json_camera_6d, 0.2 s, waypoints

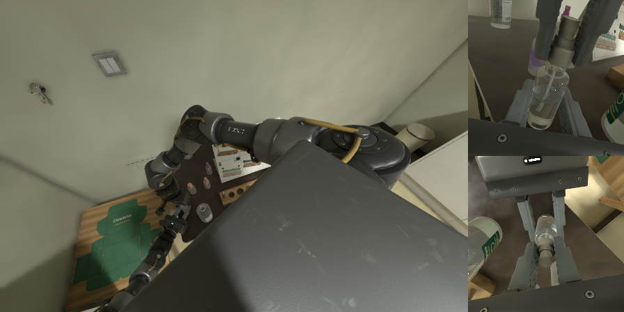R -257 236 768, 0 58 81, -98 -18 13, 21. L -256 269 823, 30 -63 72, 95 25 -17, 32. Base. Head -44 54. Camera 864, 0 -58 -81
{"right": {"position": [-0.257, 0.236, 0.768], "rotation": [-0.218, 0.795, -0.566, -0.976, -0.177, 0.127], "gripper": 0.021}, "left": {"position": [-0.256, 0.269, 0.823], "rotation": [0.069, -0.737, -0.672, 0.953, 0.249, -0.175], "gripper": 0.032}, "base": [0.000, 0.000, 0.000], "head": [-0.771, 0.950]}

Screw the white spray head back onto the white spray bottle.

{"right": {"position": [-0.259, 0.237, 0.769], "rotation": [-0.218, 0.798, -0.562, -0.976, -0.175, 0.130], "gripper": 0.012}, "left": {"position": [-0.257, 0.269, 0.823], "rotation": [0.069, -0.737, -0.672, 0.953, 0.247, -0.173], "gripper": 0.023}, "base": [0.000, 0.000, 0.000], "head": [-0.768, 0.949]}
